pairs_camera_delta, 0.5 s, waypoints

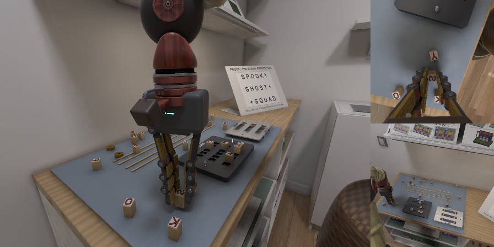R -8 120 311, 3 95 31, 94 8 -32, 17. Camera 261, -3 -95 -31

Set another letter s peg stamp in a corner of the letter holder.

position x=+27 y=-55 z=+52 rotation rx=+0.0 ry=+4.5 rz=+1.3 grip=-5
